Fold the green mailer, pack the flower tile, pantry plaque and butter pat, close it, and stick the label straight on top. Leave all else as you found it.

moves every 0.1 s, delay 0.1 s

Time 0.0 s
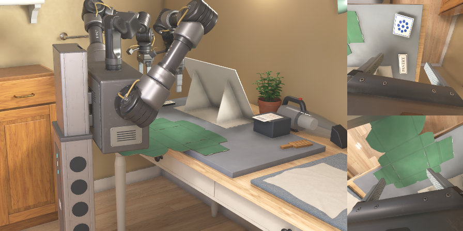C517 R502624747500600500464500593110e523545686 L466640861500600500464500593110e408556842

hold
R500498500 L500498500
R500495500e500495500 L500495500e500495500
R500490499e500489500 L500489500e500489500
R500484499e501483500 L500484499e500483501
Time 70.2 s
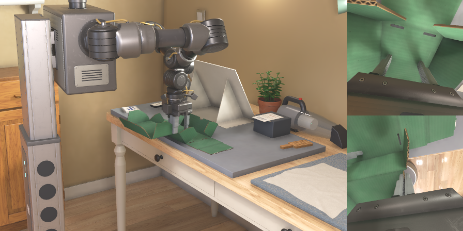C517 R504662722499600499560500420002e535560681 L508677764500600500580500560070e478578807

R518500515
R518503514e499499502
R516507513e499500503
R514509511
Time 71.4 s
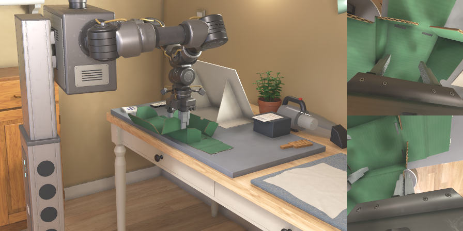C517 R511660728500600500560500420002e534558683 L508665764501600500579499561090e478570809

Re500508501 L494460521e489467522
L486478537e479480533
L482494544e474492536
L485501539
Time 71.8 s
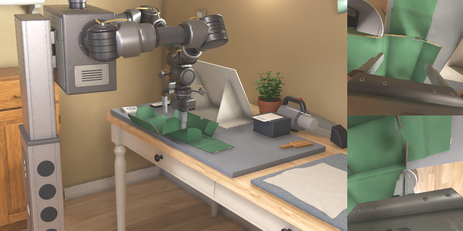C517 R512661728501600500560500420002e535558683 L504653776501600500579499561110e471561821

L490513526
L496521514
L499521506500500501500
L500514501500500501478
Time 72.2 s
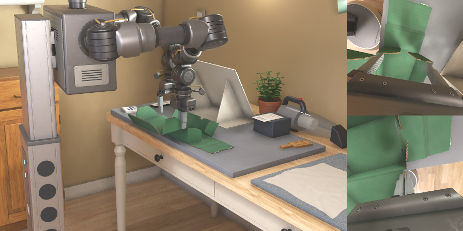C517 R512661728501600500560500420002e534558683 L500659784500600500580500561110e466565826

L497508496
L492509493499500501460
L490511492498501502462
L492513494498500502473
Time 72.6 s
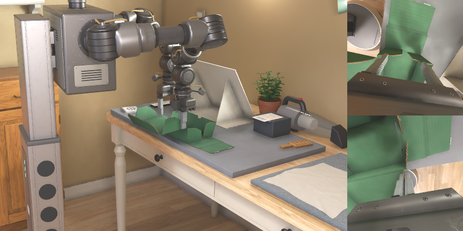C517 R511661728501600501560500420002e534558683 L498661781501600501580498561074e466566826

L496512496
L498510498499500501500
hold
hold
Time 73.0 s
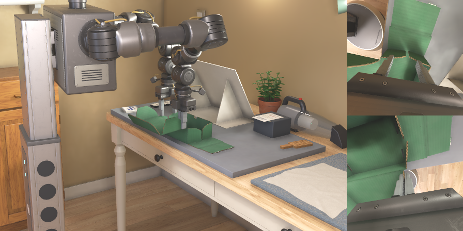C517 R512661728501600501560500420002e535558683 L497662781501600500580499560060e466567826

hold
R502507500499500501513
R502505500499500501528
R501502502
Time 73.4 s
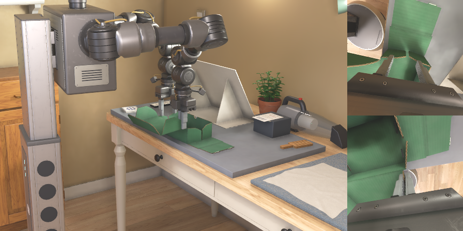C517 R512661727501600500560499420019e535557682 L496662781500600500580500560060e466567826

R501499507
R515494518
R533489525500499500470
R545490518
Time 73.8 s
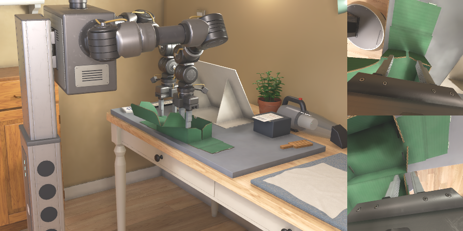C517 R518658733500600500561500421030e534556684 L496662780500600499580501560060e466567826

R548493502
R549496485
R548499475
R546504470e510497472
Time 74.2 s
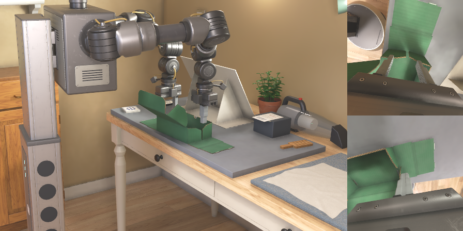C517 R537656729500600500561500421000e536554677 L496662780500600499580501560060e466567826

R546508470
R542517472
R538526474
R529532480e505529489
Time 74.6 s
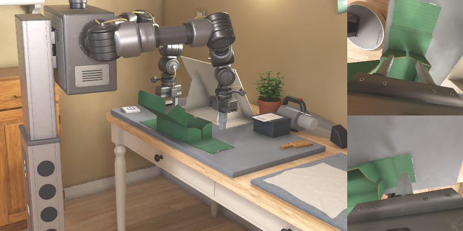C517 R554662717500600500561500421000e539557669 L496662780500600499580501560061e466567826

R521532487e502530494
R512529492
R507525495500501500500
R503521498
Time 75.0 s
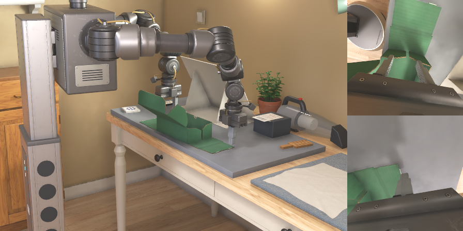C517 R561673713500600500561500421000e540568668 L496662780499600499580501560060e466567826

R501519500
R499513504
R497505506
R496503506
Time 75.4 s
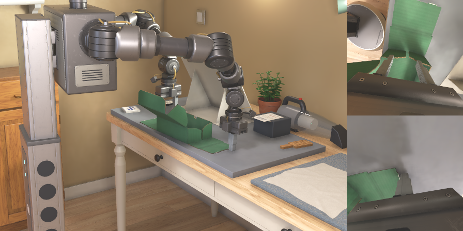C517 R560678713500600500560500420000e539571669 L496662780500600500580501560060e466567826

R496502505
R497497505
R498492504
R497485505
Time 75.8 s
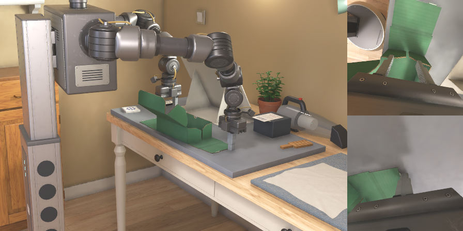C517 R560677714500600499560499420000e539570669 L496662780499600500580501560060e466567826

R495481507502499501500
R492480511507499505500
R490481514512500510500
R487483517516500513500
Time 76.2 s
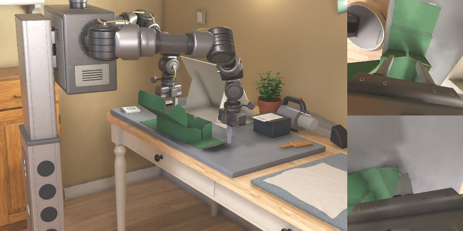C517 R558669716495600507560508421000e541566664 L496662780499600500580501560060e466567826

R486486519517499514522
R486489518517499514500
R489489515517500514540
R490489515517500513527
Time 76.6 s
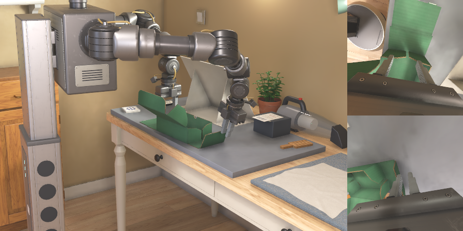C517 R553663722477593529556537426032e542568654 L496662780500600499580501560060e466567826

R490491515516500512535
R489495516513500511500
R490497515510500508529
R490499515506500505500
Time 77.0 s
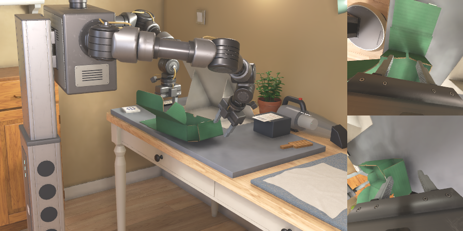C517 R549660728464582545550558435080e542573649 L496662781499600499580501560061e466567826

R489501515
R487503518
R483504523500500500494
R483507524
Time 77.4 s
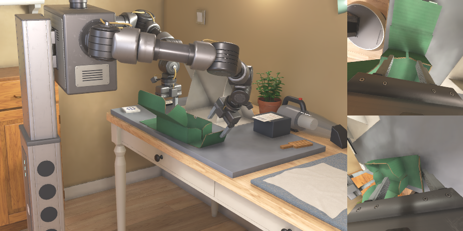C517 R543661735463580547548560436087e541576652 L497662780500600499580501560060e466567826

R485509521500500500477
R486507520
R487502519500500500491
R489498517499502496500
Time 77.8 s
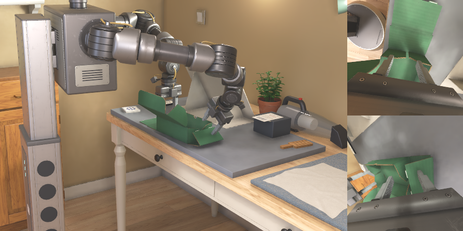C517 R538663743463580547549560436058e540578658 L497662780500600499580501560060e466567826

R491496514498504492497
R493495513497505487500e501488504
R494496512496506484500e501486510
R497497510496506482500
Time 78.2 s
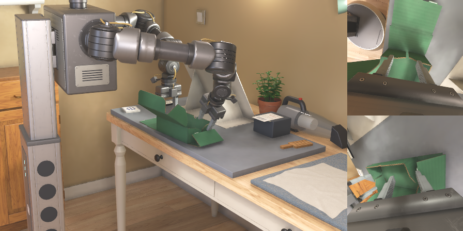C517 R534661748480587546553549431055e541574660 L497662780500600499580501560060e466567826

R500500506496506482495
R502501503496505481500
R503502500496505481497
R503504501496504481500
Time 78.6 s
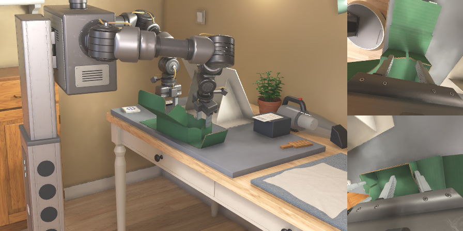C517 R534661749507591541558530424047e540571666 L497662780500600499580501560060e466567826

R503508501495503481497
R503514501494502481500
R503518501494501482490
R503523499495501487500
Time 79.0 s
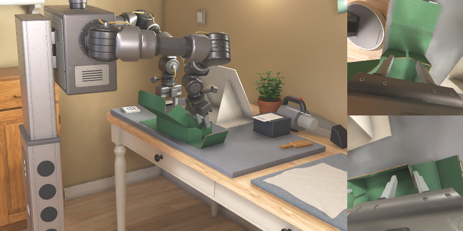C517 R535666749532588534561508421034e536572677 L497662780500600499580501561060e466567826

R504524497496501492497
R505519495497500496500
R506512495499500498496
R506505495
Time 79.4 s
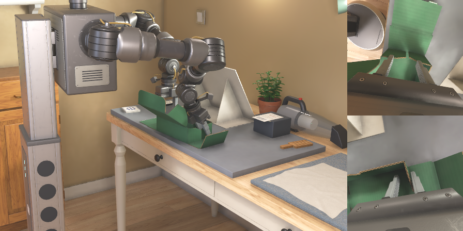C517 R537673747539587531561500421027e534577680 L497662780500600499580501561060e466567826

R505503495
R503501497
hold
hold
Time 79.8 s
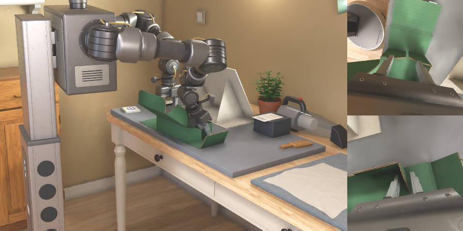C517 R538673746540586531561501420027e535578678 L497662780500600499580501561060e466567826

R501501501499500500473
hold
hold
hold
R501500499500500500500
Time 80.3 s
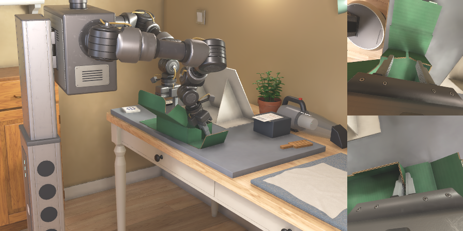C517 R538673746540587530561500421003e535578679 L497662780500600499580501561060e466567826

hold
R502501500
hold
R502502500
Re500498501
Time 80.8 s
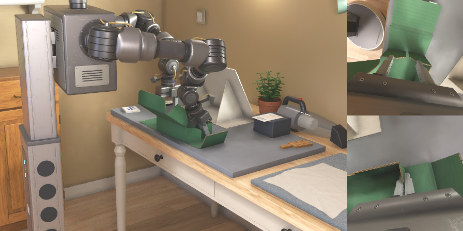C517 R538674746539587531561500421002e535578679 L497662780500600499580500560061e466567826

R502502500
hold
hold
R501501500500500500510
R501500500500500500516
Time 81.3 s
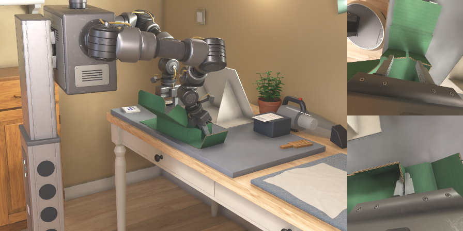C517 R538674746539587531561500421002e535577679 L497662780500600499580501561060e466567826

hold
R500495501500500502500
R499478501499499508500
R501461500497498514500
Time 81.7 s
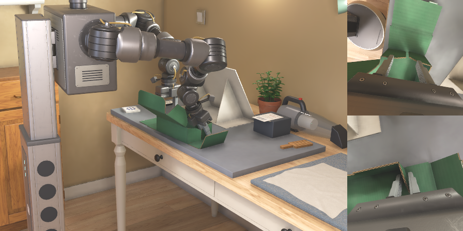C517 R538672746538587531561501421018e536574677 L497662780500600499580501561060e466567826

R508457493496498517500
R514464484496498518482
R522479472496498518500
R528492463496498519500
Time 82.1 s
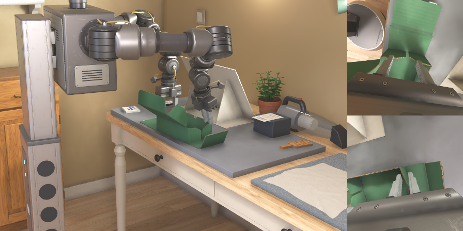C517 R541656741516595527562512423018e540562666 L497662780500600499580501561060e466567826

R531500459496498519500e507496468
R530503459496498518500e505497477
R525515466497498514500
R518529475497498510500
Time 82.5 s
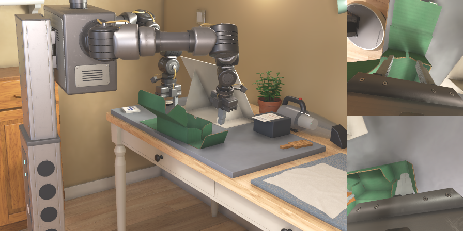C517 R553656725491597522560523423000e542562656 L497662780500600499580501561060e466567826

R508541488498499506500
R500545502
R494539508
R493527511
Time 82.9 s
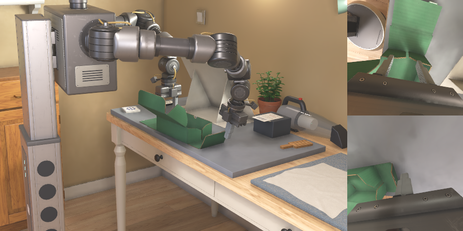C517 R555672721483596520559526424000e540574661 L497662780500600499580501561060e466567826

R490514514
R489507516
R490502515
R493501510
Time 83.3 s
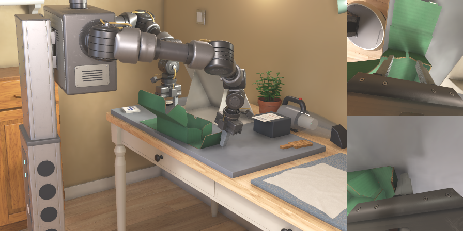C517 R551677726484597520559526424000e539577665 L497662780500600499580501561060e466567826

R496501506
R498501504
R497496504503500502500
R497490505505500504500
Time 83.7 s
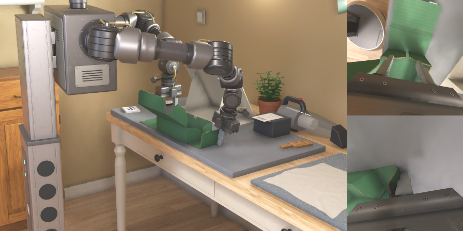C517 R550677728484597520559526423000e539577665 L497662780500600500580501561060e466567826

R496486506508500507500
R495485508511499509500
R493484510513499510500
R491483512514500511500
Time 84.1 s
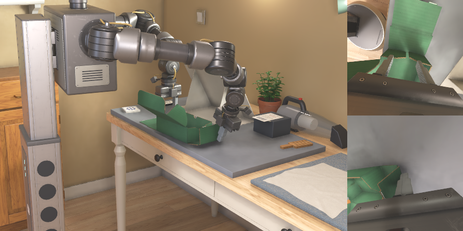C517 R549672729476592531556540427000e540577658 L496662780499600499580501560062e466567826

R489483514514500511500
R488485516512499510500
R490491513508499507500
hold
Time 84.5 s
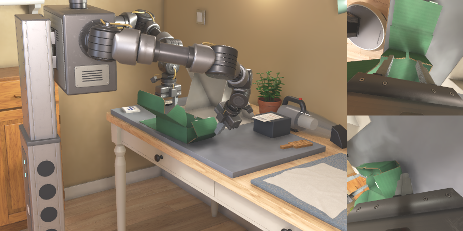C517 R546665733464581546550558436000e541579653 L496662780499600499580501560060e466567826

hold
hold
R494497507
R489493512
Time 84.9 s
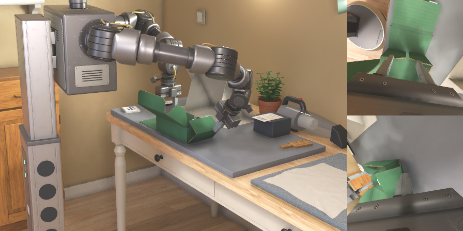C517 R545664734463580548549560437000e541579653 L496662780500600500580501560060e466567826

R486491516
R486494516
R487496515
R490498511499500501512
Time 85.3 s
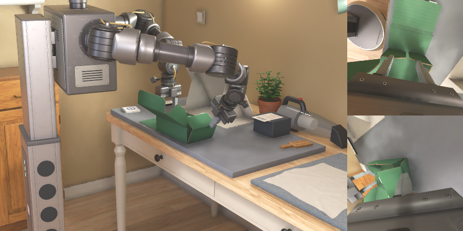C517 R541660740463580548549560437000e541578655 L496662780500600499580500560060e466567826

R495501506
R499504501500499500524
R503505498
R502505499500500500520
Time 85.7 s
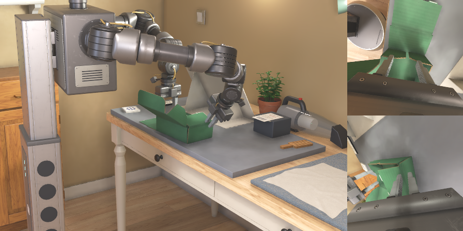C517 R539661741463580548549560437024e541578656 L496662780500600499580500560060e466567826

R495503509499502498500
R487500520498502495511
R487499520498503492500e500494511
R492500514497504490506
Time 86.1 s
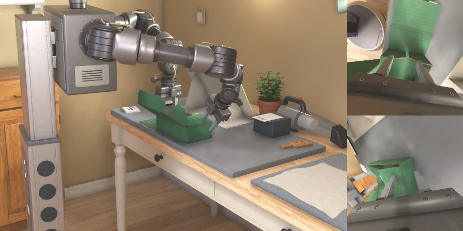C517 R536661745467582547550557435049e540578658 L496662780500600500580500560060e466567826

R496500510497504489500
R497501509497504489500
R499501507496505486500
R501501504496505483495
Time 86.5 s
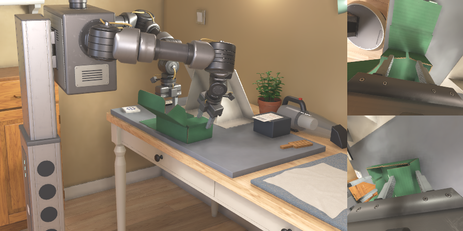C517 R534661749484588545554546430055e540575662 L496662780500600500580500560060e466567826

R502501503496505481500
R503502502496505481492
R503504502496504481500
R503508503495503482497
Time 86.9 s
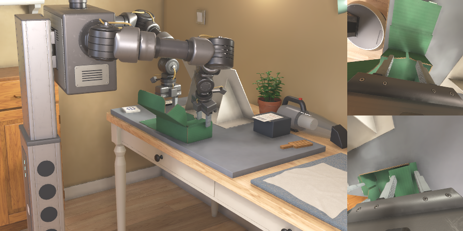C517 R534661749511591540559527424047e539573668 L496662780500600500580500560060e466567826

R503514502494502482500
R502521502494501483489
R503525500495500487500
R502528500497500493496
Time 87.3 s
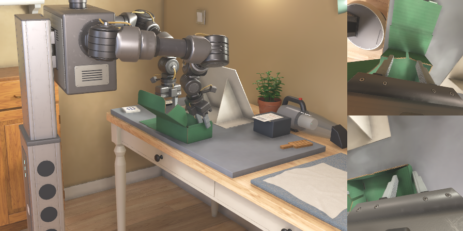C517 R536666749536588533561505421036e535575679 L496662780500600500580500560060e466567826

R503524498498500497500
R504517496499500500495
R506508494
R506505494
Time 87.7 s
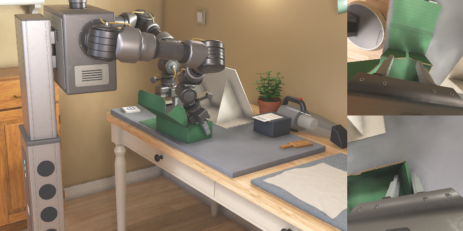C517 R537672748540586531561500421028e534579679 L496662780500600499580500560060e466567826

R506504495
R505504496499500500500
R505503496499500500472
L500510501
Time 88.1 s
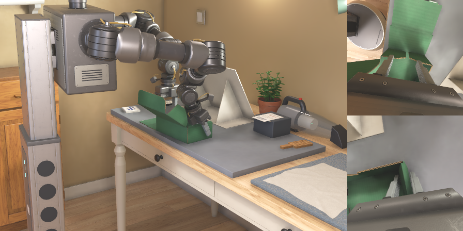C517 R537673748539587531561501421023e535579678 L496662780500600499580500560060e466567826

hold
L499510501
R502502501
R502503501
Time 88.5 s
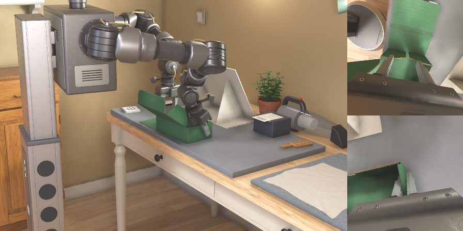C517 R538673746539587531561501421009e535579678 L496662780500600500580500560060e466567826

hold
hold
R502504501
hold
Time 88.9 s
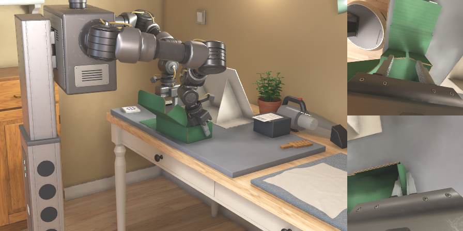C517 R538673746539587531561500421009e535579678 L496662780500600500580500560060e466567826

hold
hold
hold
R502509501501500500504
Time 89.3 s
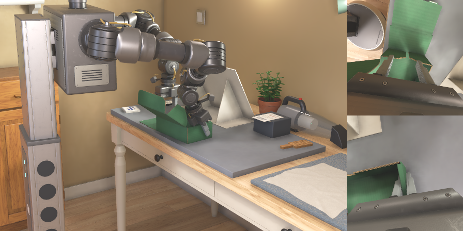C517 R538673746539587530561500421008e535579678 L496662780500600500580500560060e466567826

R502514501
R502519501
R502523501500500501504
R502523501
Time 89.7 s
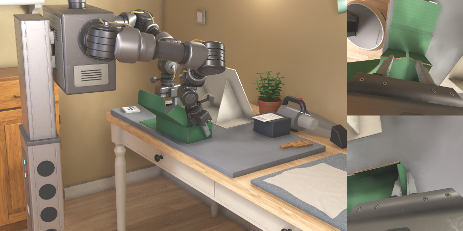C517 R538674746540586531562500421009e535580678 L496662780501600500580500561060e466567826

hold
R503518502501500499504
hold
hold
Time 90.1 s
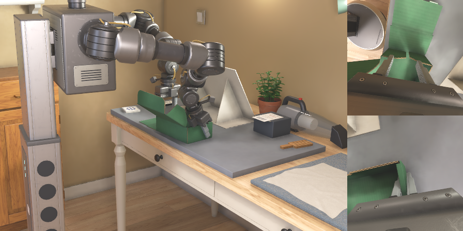C517 R538675746538588529561500421010e534581678 L496662780500600499580500561060e466567826

R503517502502500498508 L500496502501518500500
R503517502502500498510 L500483505501535500460e500479502
R504516502503500497505 L499477514501544499460e493473508
R504514502 L495479523500545500460e485473516
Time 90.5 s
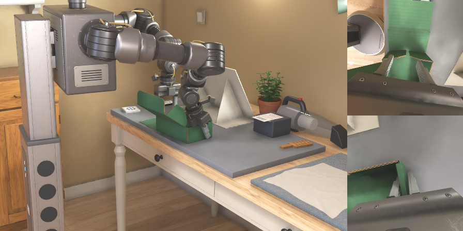C517 R537676746536589528561500421019e534581678 L496657781500600500594500533061e465561827

R505510502 L491490531500545501460
R504506503 L491497535500544500460
R505505502 L490502535500544500471
L489503535500544500500
